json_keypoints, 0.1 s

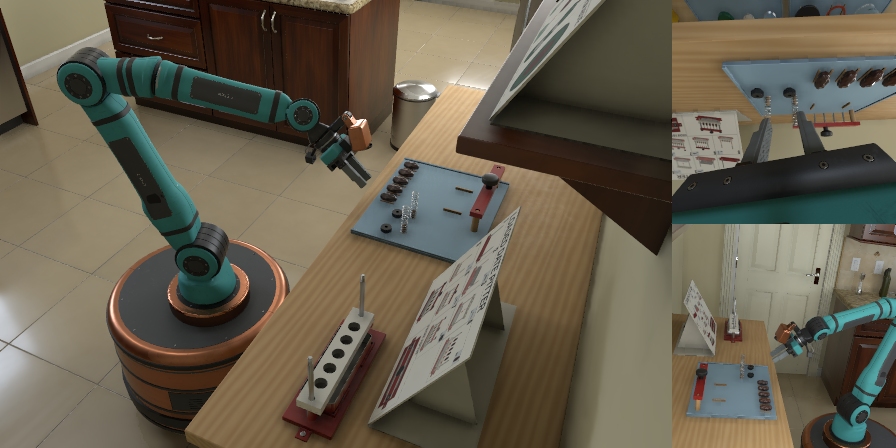R 484 239 109, 73 22 -65, -40 91 -14, 35. Base. Camera 1278 -783 948, -52 60 -61, 75 66 1
{"arm": {"points": [396.9, 212.5, 186.9, 495.2, 214.1, 112.8, 473.0, 264.3, 105.2]}, "base": [0.0, 0.0, 0.000]}

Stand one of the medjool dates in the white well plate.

{"arm": {"points": [374.7, 270.4, 178.2, 472.9, 269.9, 103.8, 456.6, 322.8, 102.6]}}
